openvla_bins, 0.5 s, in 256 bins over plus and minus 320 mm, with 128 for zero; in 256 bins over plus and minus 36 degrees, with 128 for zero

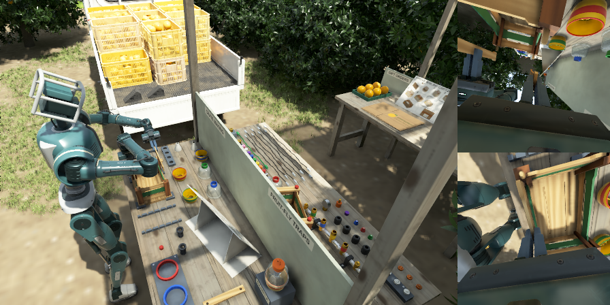R -569 93 1715, 0 80 60, 91 -25 33, 5. L -456 -20 1807, 39 79 -47, 91 -25 33, 5. Base. Camera 1297, 0 -79 -61

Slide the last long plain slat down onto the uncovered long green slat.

127 130 131 127 130 128 0 128 128 128 128 128 128 0 128 128 128
